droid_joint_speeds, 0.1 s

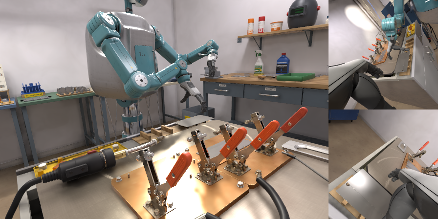R joints 35 7 -65 102 2 -110 91, 386 -23 865, -13 7 -99, 86 -49 -15, 96, tips 14 -35 108, 21 128 109, 4 128 111. L joints 24 49 -7 102 93 -86 -55, 424 284 1007, 4 -17 -98, -24 96 -18, 96, tips 15 12 123, 21 -106 124, 4 -106 125. Torso joints 372. Base. Camera 670 -1003 1119, -40 88 -24, 92 40 -6

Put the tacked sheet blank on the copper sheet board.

[-0.10, -0.04, -0.03, -0.34, -0.11, 0.30, 0.10, 0.00, -0.004, 0.010, 0.011, 0.000, -0.017, 0.013, 0.000, -0.010, 0.014, -0.01, 0.00, 0.01, 0.00, 0.00, 0.00, 0.00, 0.00, 0.000, 0.000, 0.000, 0.000, 0.000, 0.000, 0.000, 0.000, 0.000, 0.000, 0.000, 0.000, 0.00]
